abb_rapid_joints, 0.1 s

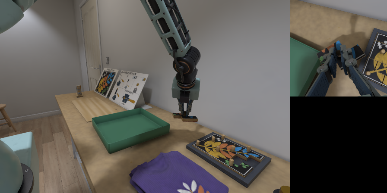R joints -24 38 -20 108 92 25 73, 639 166 152, 50 34 -80, 57 -82 0, 10. Torso joints 397. Base. Camera 135 -213 385, 57 78 -27, 81 -59 0
MoveAbsJ [-24.2,38.4,-19.7,107.6,92.3,25.0,73.5], vmax, fine, tool0;
g_MoveTo 10.4;
Set_torso [397.0];
Set_base [0.0,0.0,0.0];

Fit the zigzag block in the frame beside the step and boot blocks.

MoveAbsJ [-14.9,42.8,-21.2,101.7,84.6,37.5,67.3], vmax, fine, tool0;
g_MoveTo 0.0;
Set_base [0.0,0.1,0.0];
